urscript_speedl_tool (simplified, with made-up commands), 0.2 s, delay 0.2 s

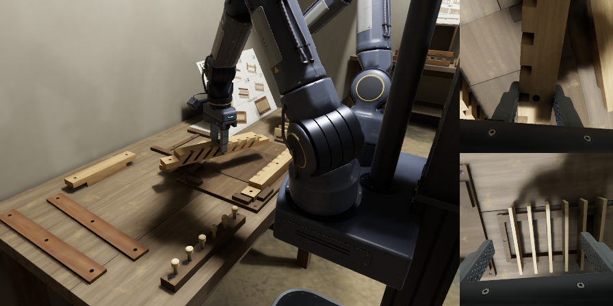R 236 374 1222, 0 100 0, 55 0 84, 110. L -22 420 900, 0 100 0, -55 0 84, 40. Base. Camera 1338, 1 44 90, 100 -2 0

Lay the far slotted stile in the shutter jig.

right: speedl(in_tool([0.000, 0.000, 0.000, 0.00, 0.00, 0.00]), a=5)
right: rq_move(0)
left: speedl(in_tool([-0.108, 0.062, 0.009, 0.03, 0.02, -0.71]), a=5)
left: rq_move(193)
set_base([0.000, 0.000, 0.00])
